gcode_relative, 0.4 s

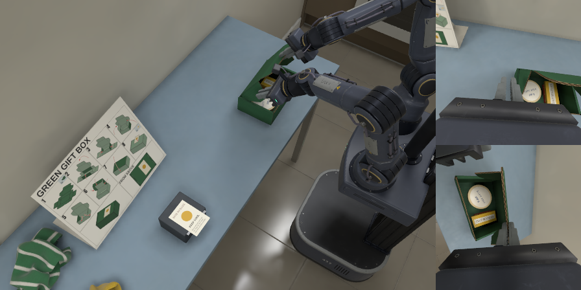R 521 -15 256, 61 0 -80, 80 0 61, 2. L 519 150 207, 71 2 -70, 5 -100 2, 9. Base. Camera 181 983 1284, 28 -45 -85, -85 -53 0

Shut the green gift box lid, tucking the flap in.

T1 G91 G1 X-7.1 Y-0.5 Z-6.9 A-0.1 B-10.0 C0.1 S0.0
T2 G91 G1 X30.0 Y0.9 Z23.1 A-0.1 B17.6 C-1.9 S3.3
